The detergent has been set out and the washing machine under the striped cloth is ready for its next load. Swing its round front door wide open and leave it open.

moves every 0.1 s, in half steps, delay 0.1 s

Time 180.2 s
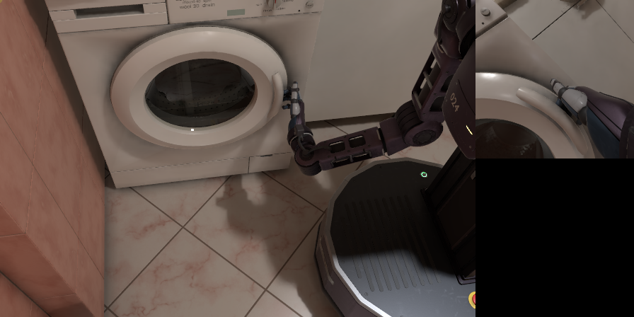C556 R530736455421500561561498579000t554580567i520568588m504570593r489568589l474557577e607709415

hold
Rm500495501
hold
hold
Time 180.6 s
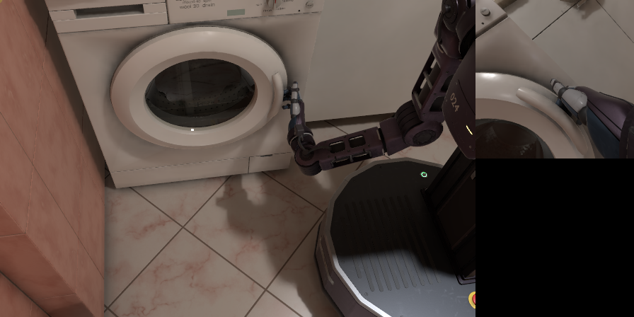C556 R530736455421500561561498579000t554580567i520568588m504570593r489568589l474557577e608709415

hold
Rm499496501
hold
hold
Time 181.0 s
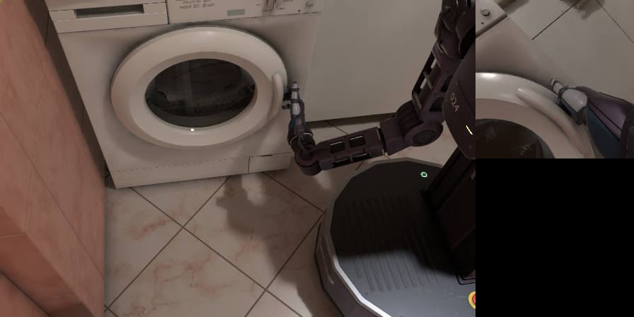C556 R530736455421500561561498579000t554580567i520568588m504570593r489568589l474557577e608709415

Ri499483494
hold
Rm499497501
hold
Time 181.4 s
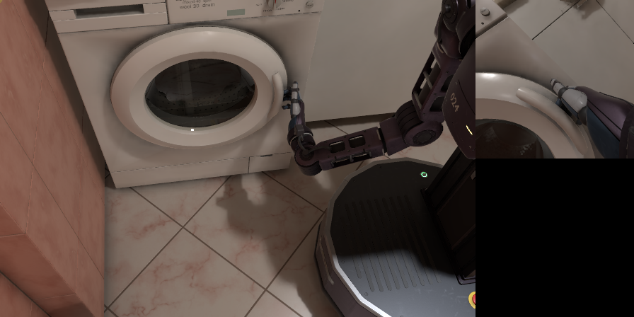C556 R530736455421500561561498579000t554580567i520568588m504570593r489568589l474557577e608709415

hold
hold
Rm499498501
hold
